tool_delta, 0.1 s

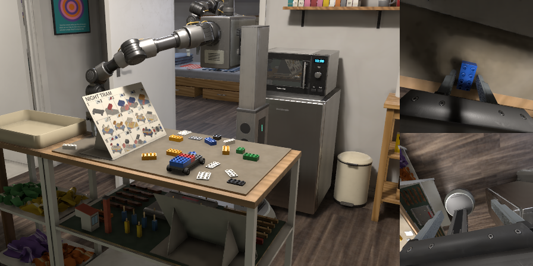R -42 286 2718, 0 100 0, 49 0 87, 110. L -515 608 1994, 0 100 0, -48 0 -88, 47. Base. Camera 637, 0 29 96, 100 0 0

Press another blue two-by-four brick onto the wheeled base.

R500500500 L500500500500500500474 B500500500
